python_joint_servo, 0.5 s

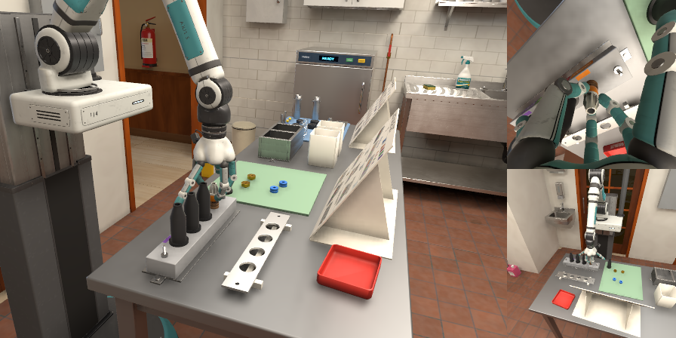R joints 0 30 127 0 23 1, 469 3 942, 0 0 -100, 100 0 0, 21, tips 0 -19 147, 112 -37 130, 11 15 147, -11 15 147, -113 -37 129. Torso joints 798. Base. Camera 837 -796 1348, -29 89 -36, 94 33 4
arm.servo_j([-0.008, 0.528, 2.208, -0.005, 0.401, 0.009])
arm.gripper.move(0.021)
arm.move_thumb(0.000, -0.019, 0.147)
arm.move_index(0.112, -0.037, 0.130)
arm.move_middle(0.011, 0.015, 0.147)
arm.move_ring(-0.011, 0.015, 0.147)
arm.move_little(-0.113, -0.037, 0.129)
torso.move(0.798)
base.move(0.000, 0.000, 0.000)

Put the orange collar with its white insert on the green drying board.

arm.servo_j([-0.040, 0.379, 2.180, -0.003, 0.583, 0.048])
arm.gripper.move(0.006)
arm.move_thumb(0.000, -0.013, 0.144)
arm.move_index(0.100, -0.033, 0.139)
arm.move_middle(0.009, 0.012, 0.145)
arm.move_ring(-0.008, 0.011, 0.145)
arm.move_little(-0.106, -0.035, 0.135)
